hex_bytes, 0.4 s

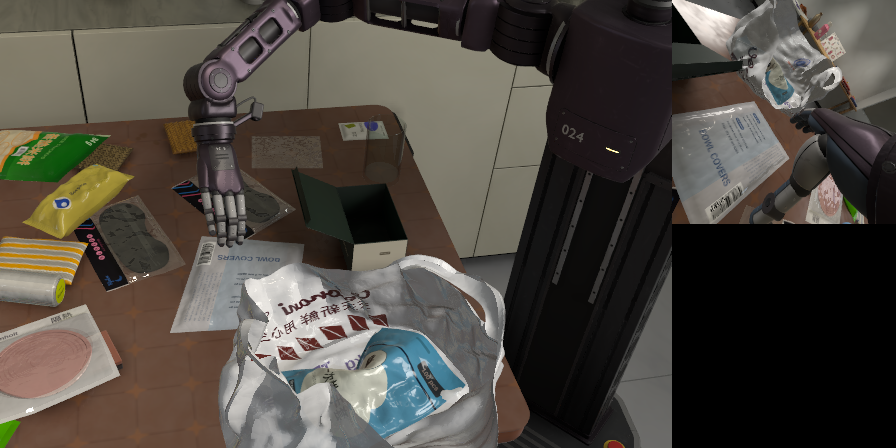R -125 819 953, -14 99 -6, 38 0 -93, 81, tips 13 -24 95, 18 103 96, 3 103 97, -11 104 94, -24 98 78. Base. Camera 1720, 4 65 76, 100 -6 0

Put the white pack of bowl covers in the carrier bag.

82280589C800800800000800800800800800800800800800800800800800800800800800800
